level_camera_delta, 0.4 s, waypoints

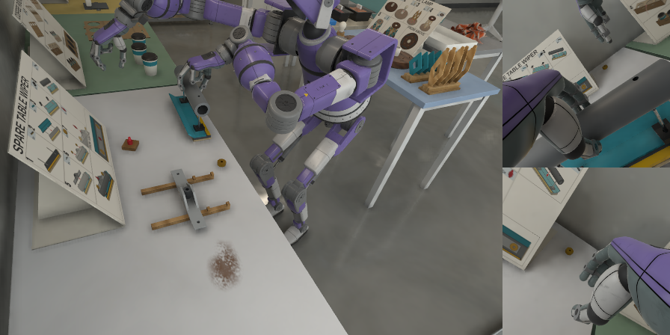R -390 488 989, 0 100 0, -92 0 -40, 37, tips 15 21 124, 24 73 125, 6 72 125, -10 40 66. L -136 527 967, -29 95 -13, 87 32 37, 45, tips 15 -17 124, 24 -77 125, 6 -77 125, -11 -44 55. Base. Camera 1428, 8 66 75, 99 -11 0

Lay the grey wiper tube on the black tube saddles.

R500500500500500500499t500500500m500500500r500500500 L500505500500500500485t501478495i499511499m500511498r500500500 B500500500
